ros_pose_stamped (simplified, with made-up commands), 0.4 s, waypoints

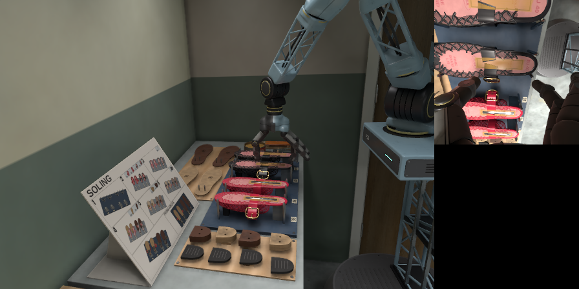R 518 -64 117, 0 0 -100, -99 14 0, 109, tips 0 -68 176, 30 124 157, 0 65 178, -30 125 157. Camera 593 1146 604, 12 -94 -33, -99 -10 -6
pose: {position: {x: 0.5183, y: -0.0640, z: 0.1166}, orientation: {x: -0.655, y: 0.755, z: 0.000, w: 0.002}}
gripper: {position: 0.1095}
thumb: {thumb_x: 0.0000, thumb_y: -0.0677, thumb_z: 0.1760}
index: {index_x: 0.0303, index_y: 0.1242, index_z: 0.1572}
middle: {middle_x: 0.0000, middle_y: 0.0651, middle_z: 0.1782}
ring: {ring_x: -0.0303, ring_y: 0.1246, ring_z: 0.1568}

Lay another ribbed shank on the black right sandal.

pose: {position: {x: 0.4770, y: -0.2106, z: 0.1169}, orientation: {x: -0.648, y: 0.762, z: 0.001, w: 0.000}}
gripper: {position: 0.1099}
thumb: {thumb_x: 0.0000, thumb_y: -0.0677, thumb_z: 0.1758}
index: {index_x: 0.0303, index_y: 0.1245, index_z: 0.1569}
middle: {middle_x: 0.0000, middle_y: 0.0652, middle_z: 0.1781}
ring: {ring_x: -0.0303, ring_y: 0.1243, ring_z: 0.1572}
